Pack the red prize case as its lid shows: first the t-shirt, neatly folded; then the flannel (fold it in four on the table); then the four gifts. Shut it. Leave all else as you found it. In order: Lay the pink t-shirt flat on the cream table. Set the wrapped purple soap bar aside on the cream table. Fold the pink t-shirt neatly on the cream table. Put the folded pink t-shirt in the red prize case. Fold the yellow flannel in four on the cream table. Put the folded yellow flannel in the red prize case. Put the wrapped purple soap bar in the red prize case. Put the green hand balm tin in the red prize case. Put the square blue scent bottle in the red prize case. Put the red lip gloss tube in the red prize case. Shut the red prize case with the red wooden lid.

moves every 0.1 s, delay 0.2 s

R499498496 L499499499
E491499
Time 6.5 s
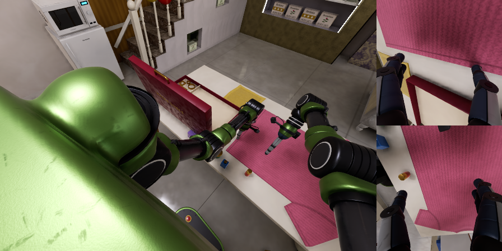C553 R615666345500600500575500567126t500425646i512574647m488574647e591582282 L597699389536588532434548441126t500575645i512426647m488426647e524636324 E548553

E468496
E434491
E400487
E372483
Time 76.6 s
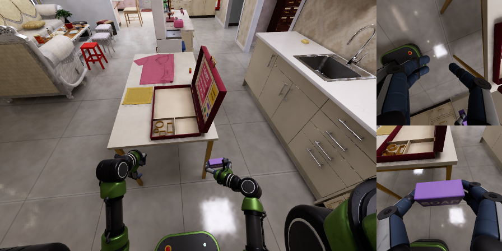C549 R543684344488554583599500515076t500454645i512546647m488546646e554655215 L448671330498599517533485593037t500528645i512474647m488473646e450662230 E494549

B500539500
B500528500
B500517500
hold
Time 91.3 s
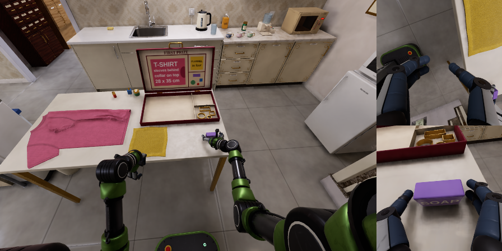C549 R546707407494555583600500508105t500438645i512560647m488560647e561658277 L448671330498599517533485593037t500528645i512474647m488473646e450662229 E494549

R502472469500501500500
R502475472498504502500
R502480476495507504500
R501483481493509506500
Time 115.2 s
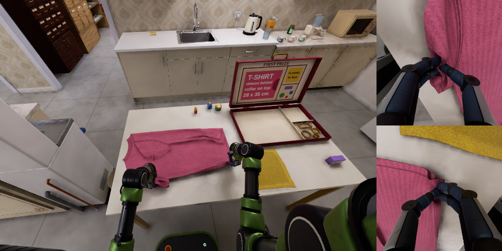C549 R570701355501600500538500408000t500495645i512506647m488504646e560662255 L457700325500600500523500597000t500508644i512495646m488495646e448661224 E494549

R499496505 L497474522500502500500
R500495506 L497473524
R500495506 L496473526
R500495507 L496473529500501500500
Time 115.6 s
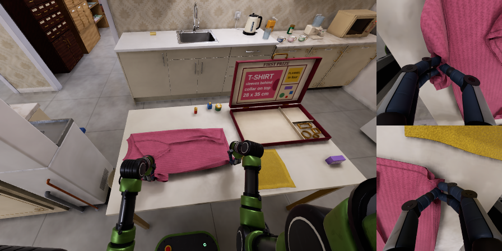C549 R569700357500600500538500408000t500495645i512506647m488504646e560662257 L456692333500600500524500597000t500508644i512495646m488495646e449662235 E494549

R500495507 L496473531
R500495508 L496474532
R500495508 L496477532
R499496508 L496481532
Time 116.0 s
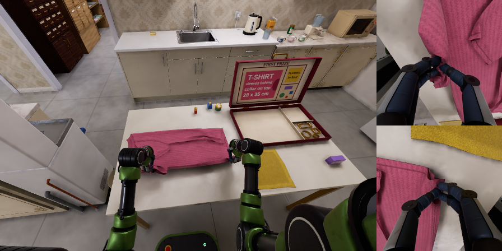C549 R569699359500600500538500408000t500495645i512506647m488504646e561662259 L455685340500600500525500597000t500508644i512495646m488495646e449662244 E494549

R499497508 L496487531
R499498508 L496493529501500500500
R500499507 L496499528
R500500507 L496504527
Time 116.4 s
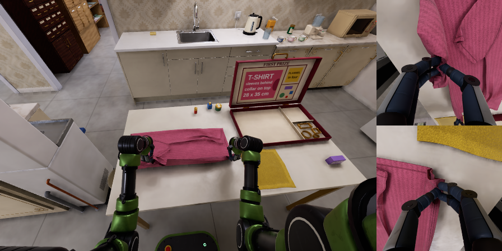C549 R569698361501600500538500408000t500495645i512506647m488504646e561661262 L454679350500600499526501597000t500508644i512495646m488495646e449660255 E494549

R500501507 L497508526
R500502508 L497512526
R500504507 L497515525
R499504507 L496517525
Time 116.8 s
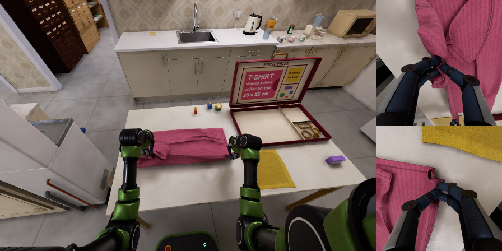C549 R569698364501600500538500408000t500495645i512506647m488504646e561661264 L453679359500600500526500597000t500508644i512495646m488495646e449659263 E494549

R499504507 L496518523
R499504507 L496518522
R500504507 L497518521
R500505507 L497519520
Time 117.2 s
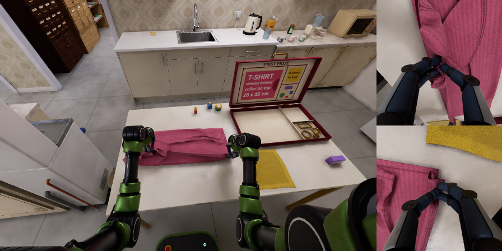C549 R569699366500600500538500408000t500495645i512506647m488504646e562660267 L452685367500600500526500597000t500508644i512495646m488495646e449657269 E494549

R500505506 L497519520
R499506506 L497521519
R499506506 L497521518
R500507506 L497522517
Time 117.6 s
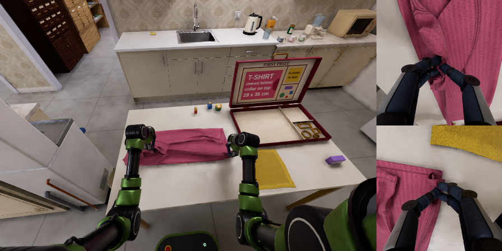C549 R569701368500600500538499408000t500495645i512506647m488504646e562660268 L451690373500600500525500597000t500508644i512495646m488495646e448656272 E494549

R500508506 L497523517
R500508506 L497524516
R500508505 L497524514
R500505504 L498518510
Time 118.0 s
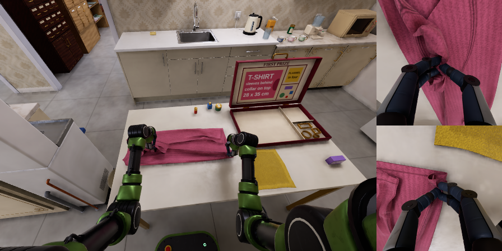C549 R569703371500600500538500408000t500495645i512506647m488504646e562660270 L450698379500600500526500597000t500508644i512495646m488495646e448654277 E494549

hold
hold
hold
hold
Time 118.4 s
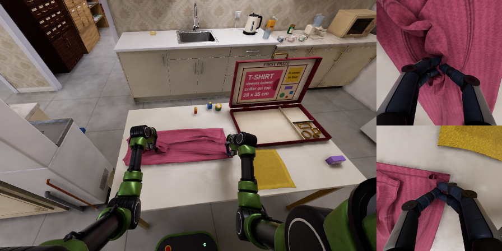C549 R569705372500600500538500408000t500495645i512506647m488504646e562659271 L450703382500600500526500597000t500508644i512495646m488495646e448653279 E494549

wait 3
R500500499501500500500t500523485i500480490m500484491 Lt500478487i500517491m500518490
Rt500504494i500497496m500501497 L499500499501500500500t500495496i500501497m500501497
R500500500502500501500t500484499i500515499m500516500 L499500500502500500500t500514500i500484500m500484500
R499500501502500501500t500481501i500520500m500521501 L499500501t500519501i500479501m500479501
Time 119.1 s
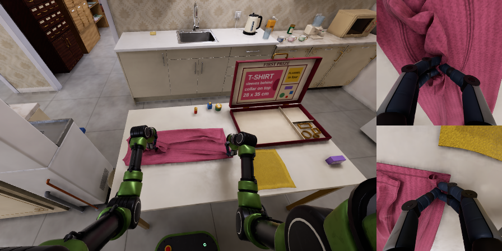C549 R569705372500600500538500408000t500495645i512506647m488504646e562659271 L450703383500600500526500597000t500508644i512495646m488495646e448653279 E494549

R499500501503500501500t500475502i500522501m500523502 L500500502503500500500t500522502i500477501m500477501
R499500502t500486501i500512501m500513501 L500500502t500512502i500488501m500488501
R499500502502500500500t500494500i500504500 L500501502502500500500t500504500i500496500m500496500
R500500503502500500500m500501500 L500501503502500500500
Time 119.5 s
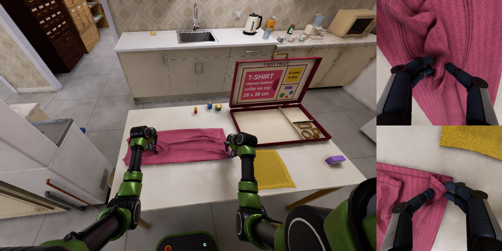C549 R569705373500600502538502408027t500478645i512522646m488521646e562660270 L450704383500600502525498597030t500524645i512477646m488477647e448653279 E494549

R499501504503500500500 L499501504503500500500t500499500
R499501505t500501500 L499501505t500499500
R499501505503500500500 L499501505503500501500
R499501506 L499501506
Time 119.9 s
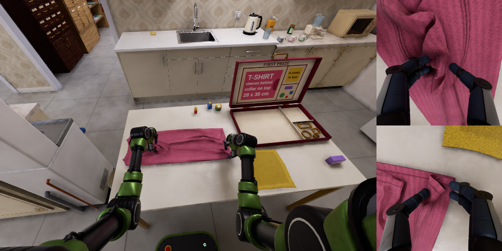C549 R569705374500600504538504408038t500472645i512527646m488527646e562660270 L450704384500600504525496597038t500528645i512473647m488473647e448653278 E494549

R499501507502500500500 L499501507502500500500
R499501509502500500500 L499501508502500500500
R499501510502500500500 L499501510502500500500
R499500511503500500500 L499501511503500500500
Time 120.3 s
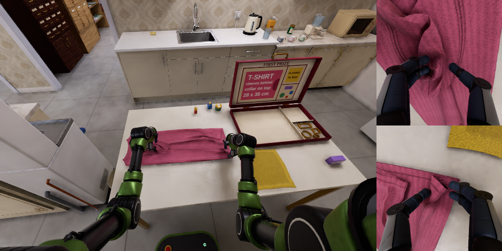C549 R568706376499600507538506408038t500472645i512527646m488527646e562660270 L449705386499600507526494596038t500528645i512473647m488473647e448653279 E494549

R499500513 L499501513
R499500513503500500500 L499500513503500500500
R499499512503500501500 L498499514503500500500
R499499511504500501500 L498499513504500501500
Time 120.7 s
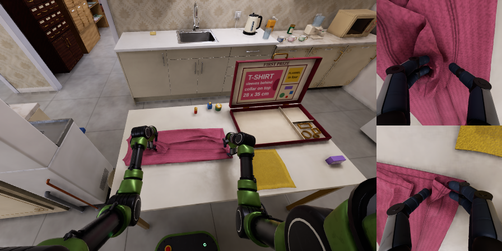C549 R568707379499600509538508408038t500472645i512527646m488527646e562659272 L449705390499600509526492596038t500528645i512473647m488473647e448652281 E494549

R499498509504500501500 L498498513505500501500
R499498509505500500500 L499498512505500501500
R499498509505500500500 L499498512505500500500
R499498509505500500500 L499498512505500500500
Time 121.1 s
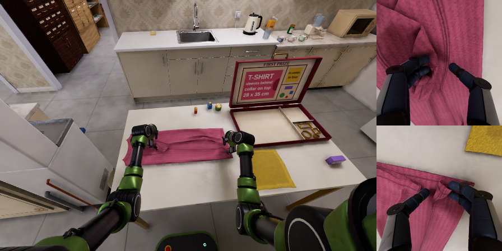C549 R568706383499599513538512408038t500472645i512527646m488527646e563658274 L449705395499599513526488596038t500528645i512473647m488473647e448650284 E494549

R499498509505500500500 L498498513505500500500
R499498508505500501500 L498498513505500501500
R499498508505500501500 L498498513505500501500
R499498508505500501500 L499498512505500500500
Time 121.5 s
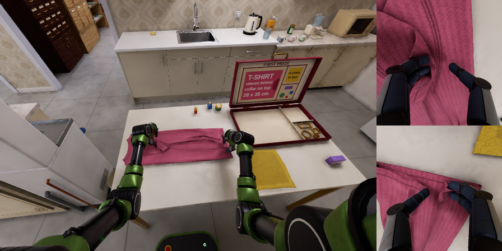C549 R568706387499598517538517409038t500472645i512527646m488527646e563658275 L448705399499598518526483595038t500528645i512473647m488473647e447649286 E494549

R499498508505500500500 L499498512505500500500
R499498509505500500500 L499498512505500500500
R499498509505500500500 L498498513505500501500
R499498509505500500500 L498498513505500501500
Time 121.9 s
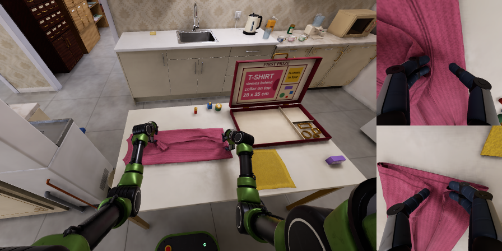C549 R567706389498597522538522410038t500472645i512527646m488527646e563658275 L448705403498597522526479594038t500528645i512473647m488473647e447648288 E494549

R499499508505500500500 L499498513505500500500
R499499508505500501500 L499498513505500500500
R499498508505500501500 L499499512505500500500
R499498508505501501500 L498498512505500501500
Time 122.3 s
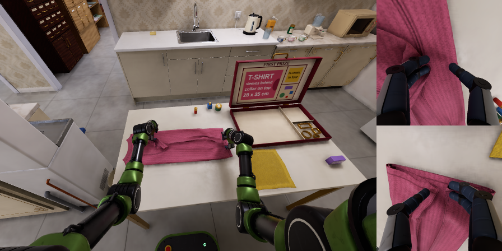C549 R567705392498596527538525411038t500472645i512527646m488527646e563658275 L447704407497596527526475593038t500528645i512473647m488473647e447647289 E494549

R499498508505500500500 L498498512505500501500
R498498508504500500500 L499498512505500500500
R499499506503500500500 L499498509
L499499505502500500500
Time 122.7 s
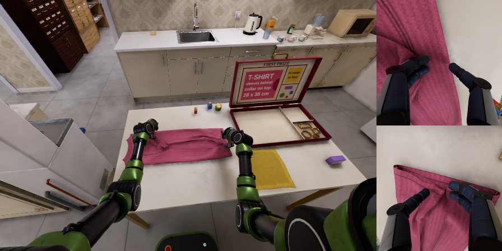C549 R567705395497595531537530412038t500472645i512527646m488527646e563658276 L447704411497595531526470592038t500528645i512473647m488473647e447646291 E494549

hold
L500499499
hold
hold
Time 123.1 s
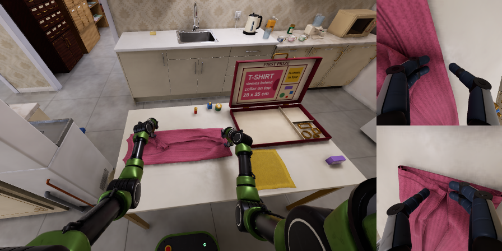C549 R567705397497594534537532413038t500472645i512527646m488527646e563658276 L447704414497594534526468591038t500528645i512473647m488473647e447645293 E494549

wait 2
R500497499 L500497499
R500491499e500492501 L500491499e500490502
R500482499e500483501 L500482499e500481502
R500472499e500474501 L500472499e500473502
R499464499e500470502 L500465499e500470502
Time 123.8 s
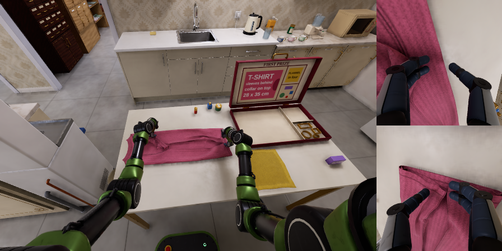C549 R567705397497594534537532413038t500472645i512527646m488527646e563658276 L447703413497594534526468591038t500528645i512473647m488473647e447645292 E494549

R499463499e500470502 L500464498e500469502
R499466499e500470502 L500467499e500469502
R500470499e500470502 L500469499e500469502
R500470499e500470502 L499470499e500469502
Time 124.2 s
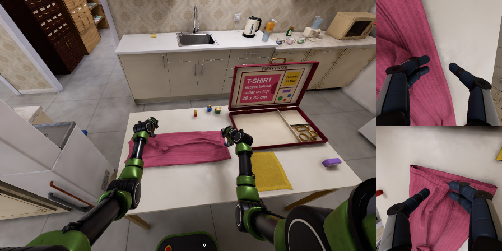C549 R567703397497594534537533413038t500472645i512527646m488527646e563658276 L447702413497594534526468591038t500528645i512473647m488473647e447645292 E494549

R500471499e500470502 L499470499e500469502
R500475499e500470502 L499475499e500468503
Re500477502 L500483499e500475503
hold
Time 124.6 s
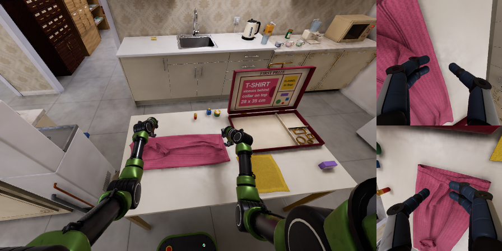C549 R567703397497594534537532413038t500472645i512527646m488527646e563659276 L447702413497594534526468591038t500528645i512473647m488473647e447646292 E494549

hold
hold
L500498499
hold
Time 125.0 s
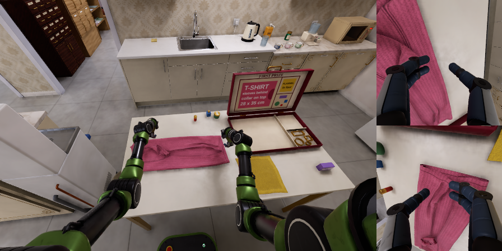C549 R567705397497594534537532413038t500472645i512527646m488527646e563658276 L447704414497594534526468591038t500528645i512473647m488473647e447645293 E494549

hold
R494499499499499500500t500496500i500504500m500504500 L505500490499506501500t500504500i500497500m500497500
R487500500498497499500t500493500i500506500m500506500 L511501482498513502500t500506500i500494500m500494500
R481500500496496499500 L516502475497519503500t500506500
R479501501496495499500 L519502472497522503500
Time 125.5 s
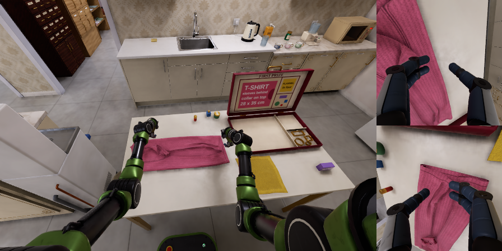C549 R566705397497594534537532413039t500472645i512527646m488527646e563658276 L447704413497594534527468591038t500528645i512473647m488473647e447645292 E494549

R478501501496496499500 L520502472496522503500
R478502501496496499500 L520502471496523503500
R477502500495495499500 L520502472496523504500
R478501501495495499500 L520503471496523504500
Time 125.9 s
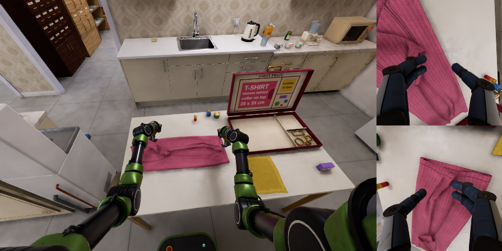C549 R561706397497595530541529414050t500466645i512532646m488533646e562657279 L452705406501595531546472585049t500534645i512467647m488468647e447648287 E494549

R478501501495495499500 L520502471496523503500
R478502501495495499500 L520503471496522503500
R478502500496496499500 L519502471496522503500
R478501501496496499500 L519502471496522503500
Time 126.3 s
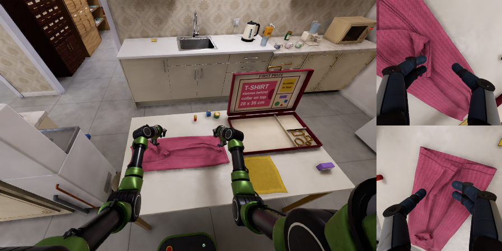C549 R554707398496597525546524414050t500466645i512533646m488533646e560656282 L459706397503596527565478572050t500534645i512467647m488467647e448651283 E494549

R478502500496496499500 L520503471496523503500
R478502501495495499500 L520503471495523503500
R478502501495495499500 L520502472496523504500
R478501501495495499500 L520502472496522504500
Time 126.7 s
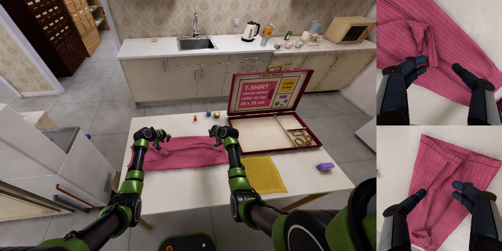C549 R548707398497598520550519416050t500466645i512533646m488533646e559655285 L464707389506597522581483556050t500534645i512467647m488467647e448652280 E494549

R478501500496495499500 L520502471496522504500
R478501500496495499500 L520503471495522503500
R478501501496495499500 L520503471495523503500
R478502501495495498500 L520503472496523503500
